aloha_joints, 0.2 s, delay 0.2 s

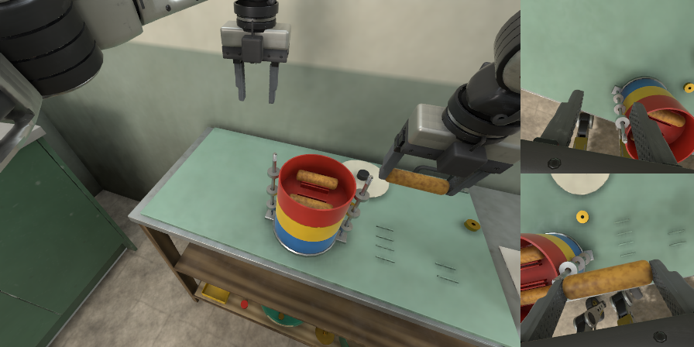R joints 92 66 -78 131 -93 98 -96, 364 -250 254, 20 -7 -98, -35 -94 0, 87. L joints 103 -1 -92 44 -80 98 36, 553 6 299, 0 0 -100, -17 -98 0, 50. Torso joints 465. Base. Head 0 46. Camera 120 -1 519, 69 0 -72, 0 -100 0
[1.798, -0.024, -1.604, 0.763, -1.388, 1.708, 0.620, 0.46, 1.598, 1.151, -1.361, 2.285, -1.622, 1.719, -1.671, 0.79, 0.465, 0.000, 0.000, 0.000, -0.001, 0.803]

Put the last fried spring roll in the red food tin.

[1.800, -0.024, -1.603, 0.761, -1.387, 1.710, 0.620, 0.46, 1.647, 0.768, -1.399, 2.090, -1.625, 1.757, -1.492, 0.77, 0.464, 0.000, 0.000, 0.000, -0.001, 0.803]
